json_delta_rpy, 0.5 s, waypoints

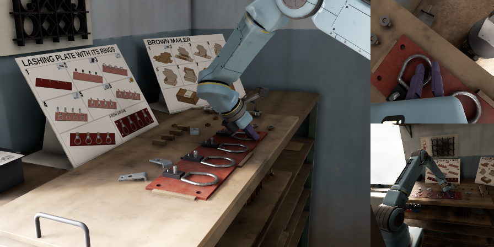R 546 -243 854, -42 -48 -77, -76 65 1, 16. Base. Camera 256 816 1187, 41 -87 -26, -91 -42 -2

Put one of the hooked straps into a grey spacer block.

{"arm": {"position": {"x": 2.1, "y": 0.1, "z": 18.6}, "rotation": {"roll": 0.5, "pitch": -0.6, "yaw": 1.5}}, "base": {"forward": -0.2, "left": 0.0, "turn_left": 0.0}}
